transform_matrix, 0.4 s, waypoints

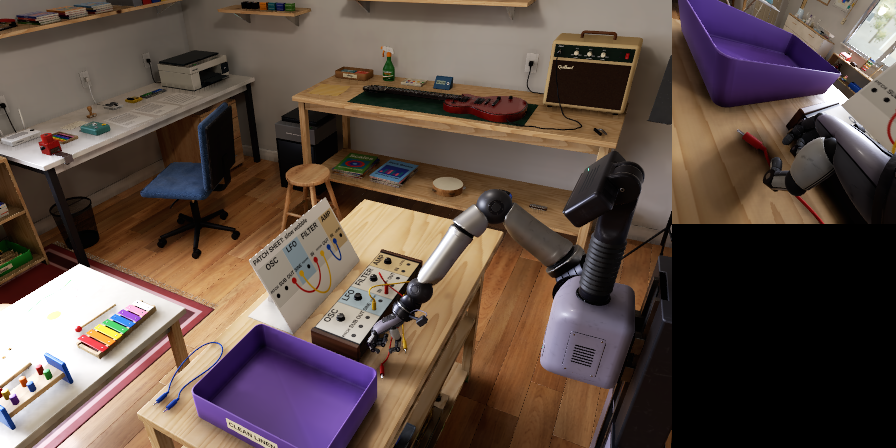R 510 77 30, -14 31 -94, 92 40 0, 13, tips 14 21 90, 14 57 92, 5 37 63, -8 34 56. Base. Camera 143 1022 1068, 40 -76 -52, -90 -44 -4
matrix: -0.378 0.915 -0.140 0.510 0.860 0.403 0.311 0.077 0.342 -0.003 -0.940 0.030; gripper: 0.013; thumb: 0.014 0.021 0.090; index: 0.014 0.057 0.092; middle: 0.005 0.037 0.063; ring: -0.008 0.034 0.056
base: 0.000 0.000 0.000

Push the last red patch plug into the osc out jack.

matrix: -0.378 0.916 -0.135 0.505 0.859 0.401 0.317 0.098 0.345 0.004 -0.939 0.020; thumb: 0.014 0.022 0.091
